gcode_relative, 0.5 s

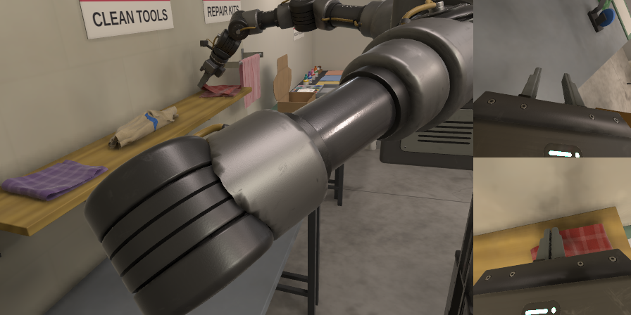R 815 -471 382, 66 -6 -75, -1 -100 8, 2. L 478 278 152, 35 -66 -66, -66 -67 33, 39. Base. Camera 128 759 637, 38 -84 -38, -92 -38 -8

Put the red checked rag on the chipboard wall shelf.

T1 G91 G1 X-3.4 Y4.8 Z0.5 A-0.4 B-0.3 C0.7 S0.0
